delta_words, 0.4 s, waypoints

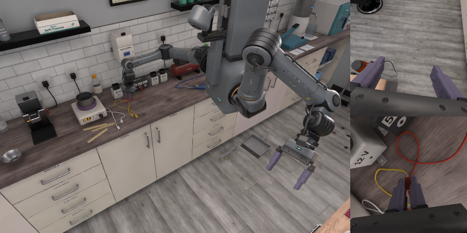R -372 991 1387, -22 96 17, 98 21 6, 13. L 355 660 449, -50 74 -46, -55 14 82, 94. Base. Camera 1047, -1 65 76, 100 2 0

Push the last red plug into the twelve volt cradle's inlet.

R left 40 down 5 away 7 tipaway 27 ccw 20 close 13 L right 0 B500500500
